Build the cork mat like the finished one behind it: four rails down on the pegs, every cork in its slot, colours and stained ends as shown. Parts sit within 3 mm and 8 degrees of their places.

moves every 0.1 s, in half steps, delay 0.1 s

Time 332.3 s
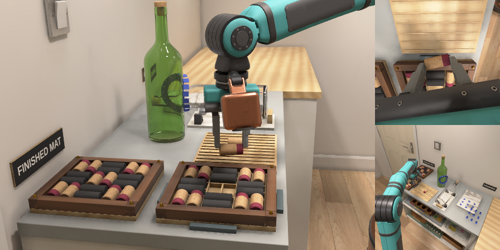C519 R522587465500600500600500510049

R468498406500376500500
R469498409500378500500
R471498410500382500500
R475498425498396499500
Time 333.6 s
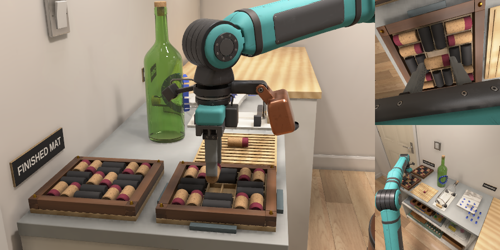C519 R512587438500600500519500598049

R502528501
R502534501
R502532501
R502522501
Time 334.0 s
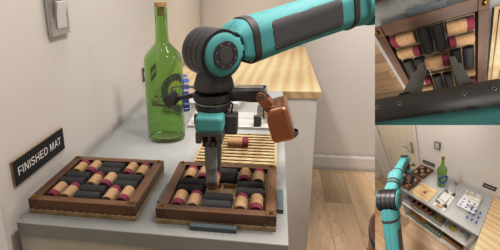C519 R512592438500600500519500598049

R502510501
R502502501500498500500
hold
hold
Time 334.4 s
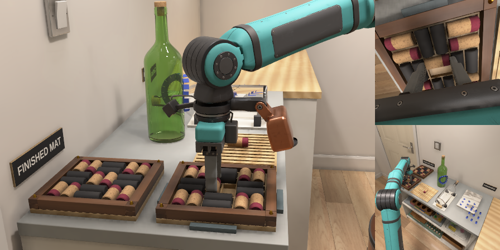C519 R512595438500600500519500598049

hold
R502496501500500500510
R502496501500500500508
hold
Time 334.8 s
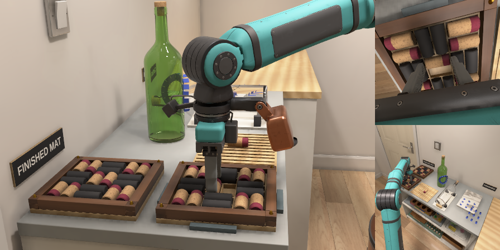C519 R512595438500600500518500598059

hold
R503494504499502502500
R504486506499504502500
R508474524499516502500
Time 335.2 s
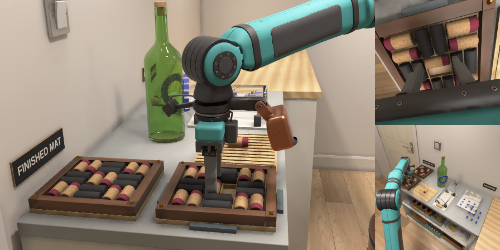C519 R512595438500600500519500598057

R517466551500536500500
R529466590500564500500
R537476628500590500500
R545484654500608500500
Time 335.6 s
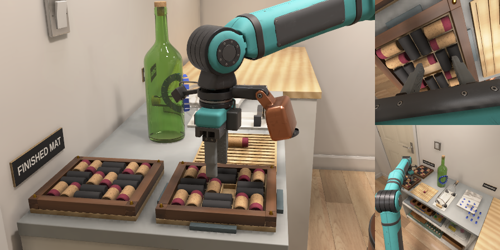C519 R515590447500600500542500591057

R547490666500618500500
R551492668500620500500
R551492668500622500500
R547496657500614500500
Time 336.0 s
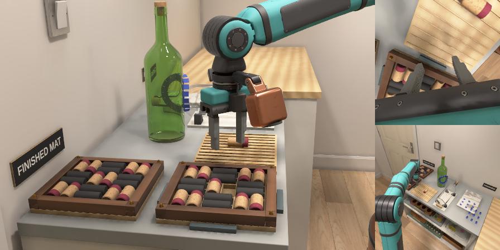C519 R523589475500600500590500543057

R542504641500602500500
R532514607502576501500
R522518569502548501500
R511516532502522501500
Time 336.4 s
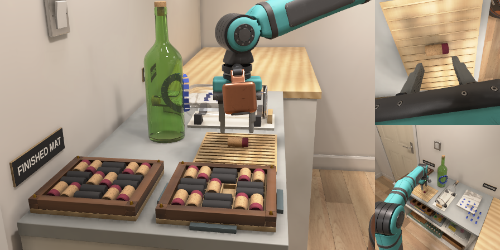C519 R530590498500600499599500487057

R505508512500508500500
hold
hold
hold
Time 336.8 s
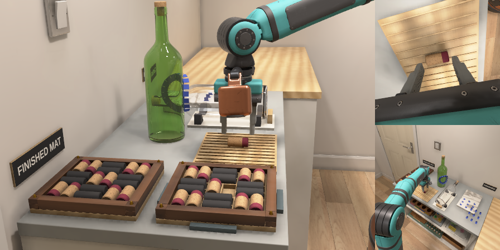C519 R530592501500600499598500481057

hold
R502502501500502500500
R502508501502504501500
R502518501
R502522501
R502516501
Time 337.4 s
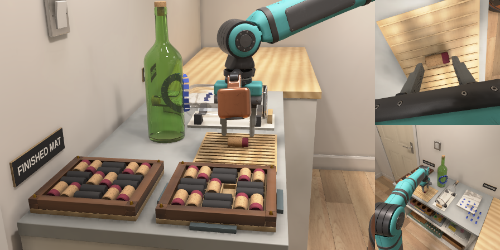C519 R530593501500600500598500480057

hold
hold
hold
R502498501500500500460
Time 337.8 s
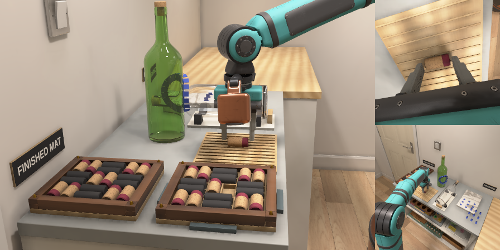C519 R530596501500600500598500479057

R502498501500500500460
R502498501500500500460
R502498501500500500490
R502492501500500500490
R502482501500500500490
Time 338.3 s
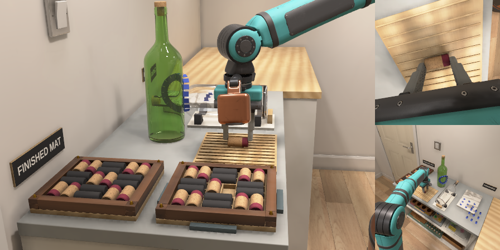C519 R530596501500600500598500479049

R500466496499504502500
R500450487499512502500
R494446457500530500500
R490454417498556499500
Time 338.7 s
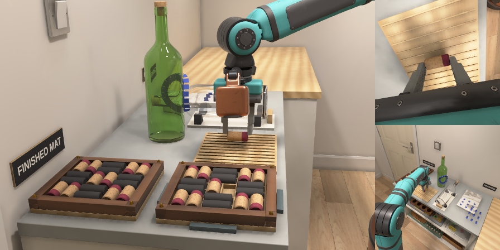C519 R530592500500600500597501477049

R481468377500584500500
R476482350500602500500
R473490337500612500500
R473494333499616502500
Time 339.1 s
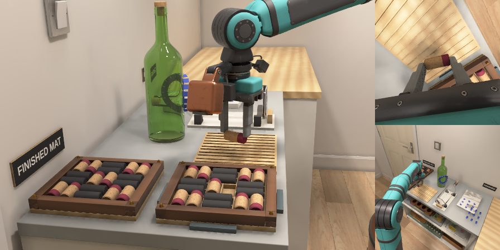C519 R527586482500600501579500439049

R473498333499616502500
R476502336499614502500
R478506351499604502500
R482506382499584502500
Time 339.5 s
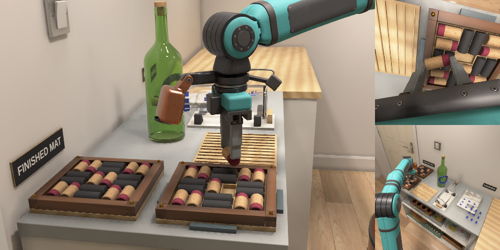C519 R521586450500600501515501401049

R490502421499556502500
R495500460497530501500
hold
hold
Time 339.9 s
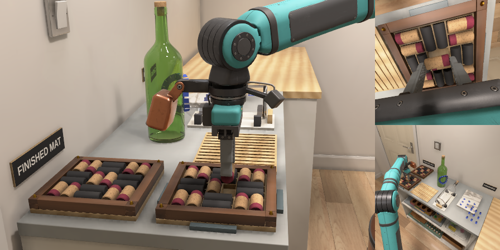C519 R519587437500600501483501402049

R502498501500500500500
hold
R504500502
R504508502
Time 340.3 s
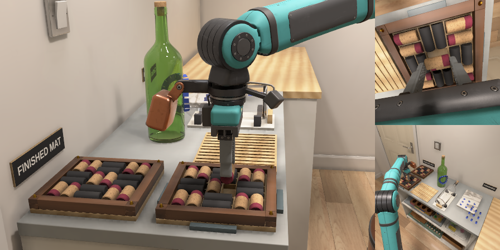C519 R519587436500600500481500402049

R504518502
R504530502
R504534500
R503530499
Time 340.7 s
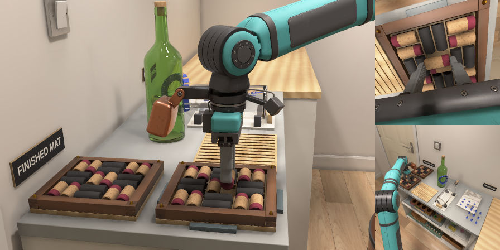C519 R519591437500600500482500402049

R503520499
R502508501
hold
hold
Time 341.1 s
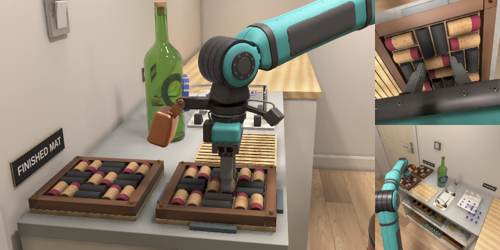C519 R519595436500600500482500402049

R502496501500500500510
R502498501500500500507
R502500501
R504490502
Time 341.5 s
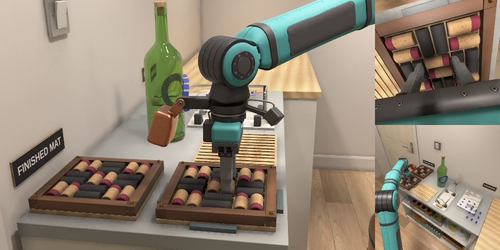C519 R519595436500600500482500402056

R504476502
R511440501
R519402498
R529366494
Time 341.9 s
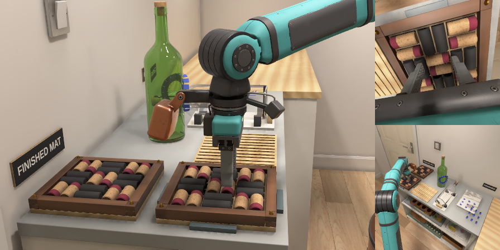C519 R519590436500600500482500402056

R538348494
R536362495
R530394497
R519436498
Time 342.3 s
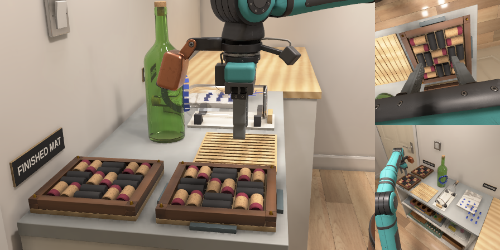C519 R525566435500600500482500402056

hold
hold
hold
hold
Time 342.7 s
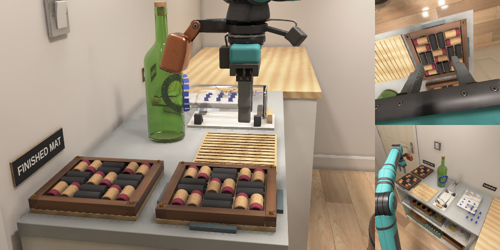C519 R527561435500600500482500402056

hold
hold
hold
hold
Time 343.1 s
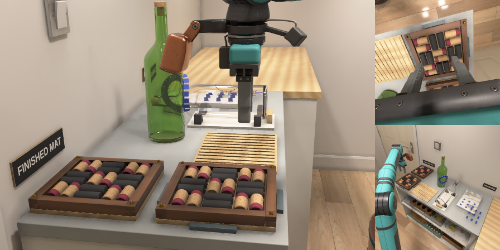C519 R527561435500600500482500402056

hold
hold
hold
hold
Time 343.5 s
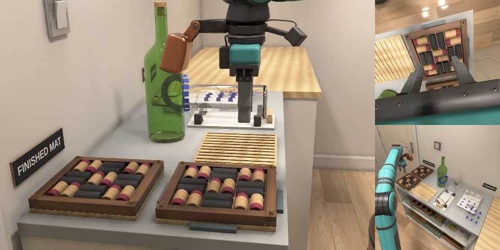C519 R527561435500600500482500402056

done
